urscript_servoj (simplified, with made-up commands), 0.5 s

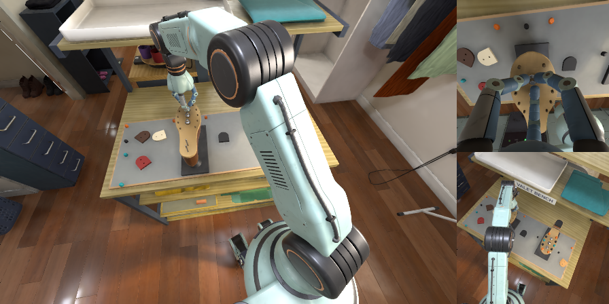R joints -12 35 65 -2 71 153, 585 119 195, 1 0 -100, -78 -63 0, 13, tips 0 -15 146, 14 3 145, -10 10 145. Torso joints 266. Base. Camera 37 181 661, 49 -22 -84, -41 -91 0
servoj([-0.2048, 0.6071, 1.1401, -0.0376, 1.2457, 2.6780])
rq_move(231)
set_thumb([0.000, -0.015, 0.146])
set_index([0.014, 0.003, 0.145])
set_middle([-0.010, 0.010, 0.145])
set_torso([0.266])
set_base([0.000, 0.000, 0.0000])

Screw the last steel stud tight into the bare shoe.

servoj([-0.2056, 0.6071, 1.1391, -0.0386, 1.2458, 1.7086])
rq_move(205)
set_thumb([0.000, -0.023, 0.147])
set_index([0.020, 0.012, 0.146])
set_middle([-0.020, 0.011, 0.146])
set_base([0.000, 0.000, 0.0001])
